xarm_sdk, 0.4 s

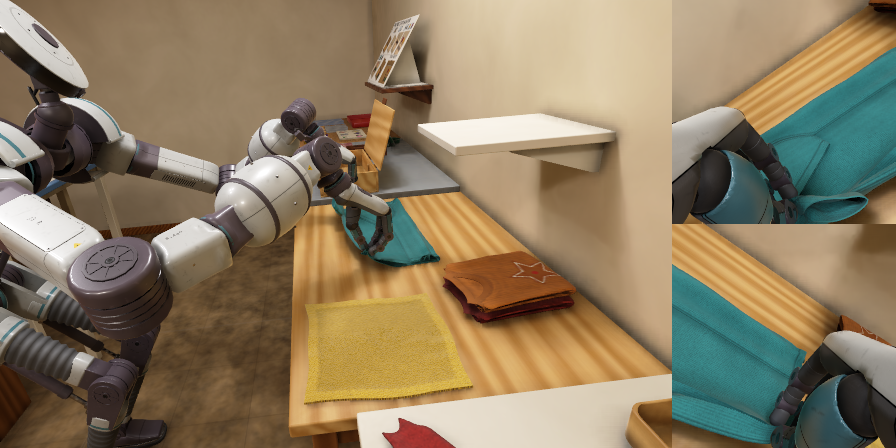R 879 -155 58, -5 0 -100, 100 0 -5, 0, tips 22 51 151, 31 69 154, 6 68 153. L 843 149 104, -6 0 -100, -100 0 6, 0, tips 23 -52 151, 30 -71 154, 6 -65 152. Base. Camera 763 -1008 493, 5 92 -40, 99 -8 -7
right.set_servo_cartesian([879.1, -155.4, 58.3, -176.9, -0.1, 89.9])
right.set_gripper_position(0)
right.move_thumb(21.9, 51.1, 150.9)
right.move_index(30.7, 69.0, 153.8)
right.move_middle(5.8, 67.6, 153.0)
left.set_servo_cartesian([842.6, 149.0, 103.8, 176.6, 0.1, -90.1])
left.set_gripper_position(0)
left.move_thumb(22.5, -52.4, 151.2)
left.move_index(30.1, -70.8, 154.4)
left.move_middle(5.6, -65.4, 152.3)
base.move(0.0, 0.0, 0.0)

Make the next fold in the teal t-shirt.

right.set_servo_cartesian([886.6, -155.9, 59.4, -174.4, 0.2, 89.9])
right.move_thumb(24.0, 68.7, 143.8)
right.move_index(29.6, 55.5, 148.5)
right.move_middle(6.1, 63.2, 150.9)
left.set_servo_cartesian([877.9, 149.7, 104.8, 174.4, 0.0, -90.1])
left.move_thumb(24.4, -70.4, 144.1)
left.move_index(28.9, -53.8, 148.4)
left.move_middle(6.6, -61.3, 151.3)
